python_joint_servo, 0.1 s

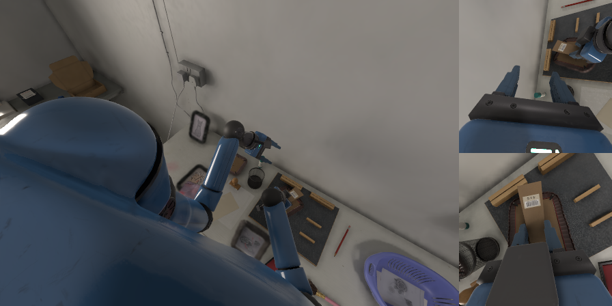R joints -44 8 86 -31 -81 68, 489 23 944, 52 -21 -83, -37 -93 0, 36. L joints 12 7 118 41 -95 83, 539 163 1140, 48 -57 -67, -82 -1 -58, 62. Torso joints 830. Base. Camera 88 44 1746, 46 36 -81, 61 -79 0
right.servo_j([-0.772, 0.146, 1.506, -0.545, -1.409, 1.179])
right.gripper.move(0.036)
left.servo_j([0.210, 0.115, 2.064, 0.723, -1.665, 1.440])
left.gripper.move(0.062)
torso.move(0.830)
base.move(0.000, 0.000, 0.000)

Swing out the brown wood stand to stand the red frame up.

right.servo_j([-0.787, 0.228, 1.468, -0.547, -1.586, 1.358])
right.gripper.move(0.028)
